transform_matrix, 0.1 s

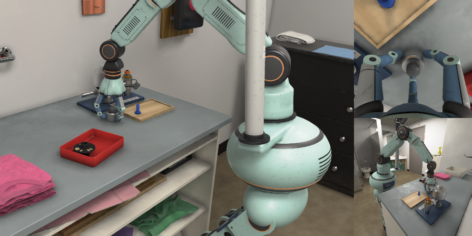R 480 207 22, 0 0 -100, -40 92 1, 52, tips 0 -34 146, 29 17 146, -29 17 146. Base. Camera -522 1157 607, 55 -74 -39, -79 -61 7
matrix: -0.917 -0.400 -0.005 0.480 -0.400 0.917 0.005 0.207 0.002 0.006 -1.000 0.022; gripper: 0.052; thumb: 0.000 -0.034 0.146; index: 0.029 0.017 0.146; middle: -0.029 0.017 0.146
base: 0.000 0.000 0.000

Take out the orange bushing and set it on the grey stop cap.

matrix: -0.917 -0.400 -0.005 0.480 -0.400 0.917 0.005 0.207 0.003 0.006 -1.000 0.022; gripper: 0.057; thumb: 0.000 -0.036 0.146; index: 0.031 0.018 0.146; middle: -0.032 0.018 0.146
